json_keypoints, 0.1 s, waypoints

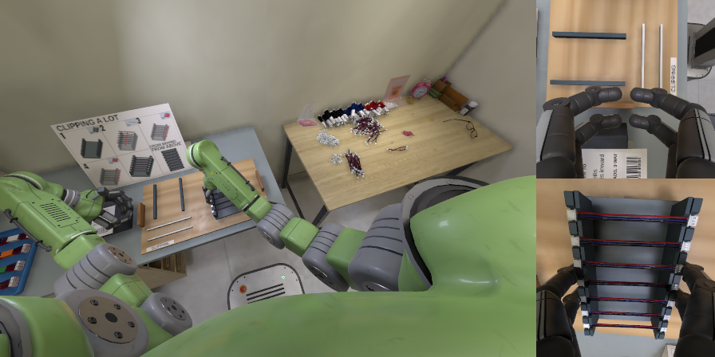R 491 74 52, 1 -4 -100, -16 99 -4, 112, tips 18 -60 148, 18 68 146, -18 65 146, -18 -63 148. L 456 402 119, 3 -43 -90, -100 -7 0, 8, tips 18 12 131, 18 -12 130, -18 -12 130, -18 12 131. Base. Camera 103 -15 725, 51 -14 -85, -25 -97 0
{"right": {"points": [489.8, 79.4, 171.8, 501.3, 9.3, 54.7, 480.5, 139.6, 49.1], "thumb": [18.0, -60.0, 148.3], "index": [18.4, 68.0, 146.4], "middle": [-18.4, 65.0, 146.1], "ring": [-18.4, -62.8, 147.8]}, "left": {"points": [452.7, 454.2, 227.3, 442.2, 401.2, 119.3, 470.4, 403.1, 119.3], "thumb": [18.4, 12.2, 130.6], "index": [18.4, -12.1, 130.5], "middle": [-18.4, -12.1, 130.4], "ring": [-18.4, 12.3, 130.8]}, "base": [0.0, 0.0, 0.000]}

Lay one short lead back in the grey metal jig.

{"right": {"points": [490.1, 74.2, 171.4, 500.2, 15.3, 51.9, 481.4, 131.6, 51.0], "thumb": [18.3, -30.7, 148.0], "index": [18.4, 18.5, 148.1], "middle": [-18.4, 12.6, 143.0], "ring": [-18.4, -17.5, 146.9]}, "left": {"points": [451.7, 454.1, 227.9, 441.3, 401.1, 119.8, 469.5, 403.0, 119.8], "thumb": [18.4, 11.6, 130.8], "index": [18.4, -12.0, 130.7], "middle": [-18.4, -11.3, 130.4], "ring": [-18.4, 12.5, 130.8]}, "base": [0.1, -0.3, 0.000]}
